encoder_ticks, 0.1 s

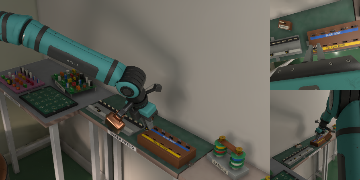R joints 4 24 89 23 54 115, 927 11 85, 26 29 -92, 76 -66 0, 14. Base. Camera 959 -1019 764, -7 88 -46, 100 8 1
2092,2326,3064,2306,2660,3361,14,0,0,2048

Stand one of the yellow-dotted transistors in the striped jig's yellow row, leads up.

2142,2341,3073,2499,2617,3191,9,0,0,2048
